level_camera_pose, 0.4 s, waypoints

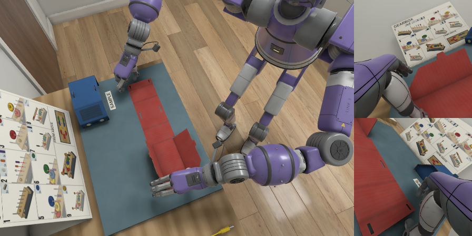R -207 851 612, -6 99 -9, -56 -11 -82, 34, tips 15 13 109, 15 81 110, 6 43 74, -10 40 66. L -36 825 216, -48 87 9, 84 43 33, 93, tips 16 2 124, 21 -106 124, 4 -106 125, -13 -107 122. Base. Camera 1671, -1 88 48, 100 2 0
R448713403494599491444489418034t500500500i500500500m500500500r500500500 L491706304452587509584543533093t500500500i500500500m500500500r500500500 B500500500

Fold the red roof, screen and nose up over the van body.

R448715403494599491444489418034t501500500 L491710304451587508584544533096t499505499
